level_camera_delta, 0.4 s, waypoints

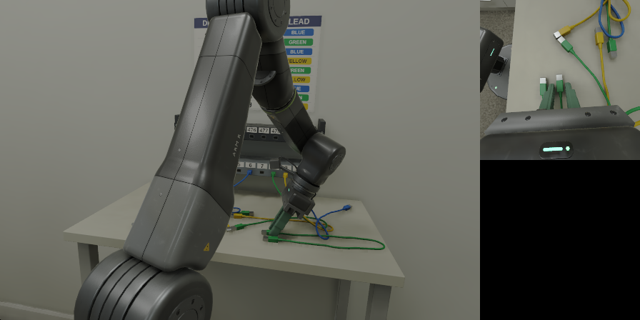R 96 328 680, -47 88 4, 9 0 100, 20. Base. Camera 1144, 1 22 98, 100 -3 0

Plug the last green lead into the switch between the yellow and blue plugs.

R499500501500500500480 B500500500
